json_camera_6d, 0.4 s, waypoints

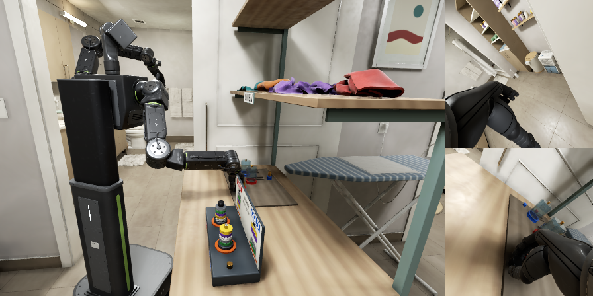R 54 196 1034, -2 96 27, 35 -25 90, 15, tips 13 25 104, 20 52 105, 6 53 105, -8 33 53, -18 33 48. L -405 -400 1394, -3 96 27, -31 25 -92, 81, tips 13 10 103, 18 -89 104, 3 -90 105, -11 -90 102, -24 -88 86. Base. Camera 493, 2 -96 -27
{"right": {"position": [0.054, 0.196, 1.034], "rotation": [-0.937, -0.115, 0.329, 0.348, -0.246, 0.905], "gripper": 0.015, "thumb": [0.013, 0.025, 0.104], "index": [0.020, 0.052, 0.105], "middle": [0.006, 0.053, 0.105], "ring": [-0.008, 0.033, 0.053], "little": [-0.018, 0.033, 0.048]}, "left": {"position": [-0.405, -0.400, 1.394], "rotation": [0.951, 0.106, -0.289, -0.307, 0.249, -0.919], "gripper": 0.081, "thumb": [0.013, 0.010, 0.103], "index": [0.018, -0.089, 0.104], "middle": [0.003, -0.090, 0.105], "ring": [-0.011, -0.090, 0.102], "little": [-0.024, -0.088, 0.086]}, "base": [0.000, 0.000, 0.000]}

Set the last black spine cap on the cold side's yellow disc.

{"right": {"position": [0.025, 0.168, 0.985], "rotation": [-0.851, -0.161, 0.500, 0.525, -0.217, 0.823], "gripper": 0.001, "thumb": [0.013, 0.035, 0.101], "index": [0.019, 0.047, 0.103], "middle": [0.005, 0.048, 0.102], "ring": [-0.008, 0.033, 0.050], "little": [-0.017, 0.033, 0.046]}, "left": {"position": [-0.406, -0.400, 1.393], "rotation": [0.951, 0.105, -0.289, -0.307, 0.250, -0.918], "gripper": 0.081, "thumb": [0.013, 0.010, 0.103], "index": [0.018, -0.089, 0.104], "middle": [0.003, -0.090, 0.105], "ring": [-0.011, -0.090, 0.102], "little": [-0.024, -0.088, 0.086]}, "base": [0.000, 0.000, 0.000]}
